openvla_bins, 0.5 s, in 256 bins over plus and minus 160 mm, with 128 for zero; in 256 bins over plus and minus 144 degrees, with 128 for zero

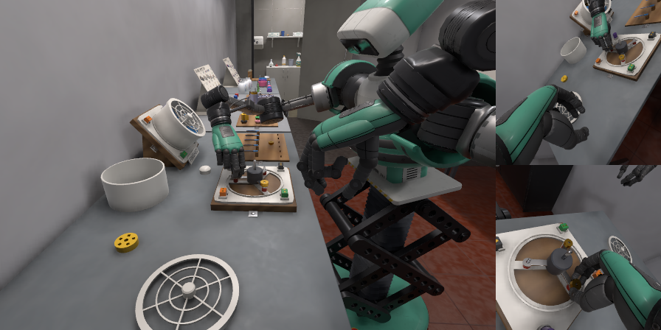R -38 20 721, 2 90 43, 38 39 -84, 12, tips 16 35 123, 23 63 124, 5 61 124, -10 40 62, -21 40 55. L 126 32 364, 2 90 44, 87 20 -44, 24, tips 15 -27 124, 24 -67 125, 6 -66 125, -10 -41 66, -21 -39 60. Camera 1237, -1 -90 -43

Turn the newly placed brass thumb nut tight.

129 129 127 129 177 151 0 128 126 129 128 129 128 128 128 129 128 129 126 127 128 125 128 128 128 128 128 128 65 128 128 128 128 128 128 128 128 128 128 128 128 128 128 128
